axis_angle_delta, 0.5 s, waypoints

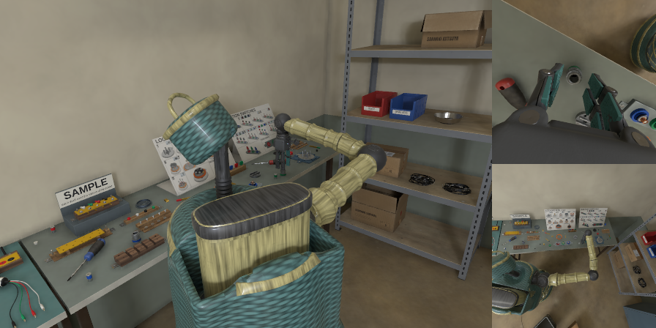R 680 -568 65, 0 0 -100, -51 86 0, 47. Base. Camera -663 253 735, 84 -38 -39, -43 -90 -6

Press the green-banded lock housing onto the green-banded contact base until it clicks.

position: 0.0 0.0 -4.3
base: 0.0 0.0 0.0
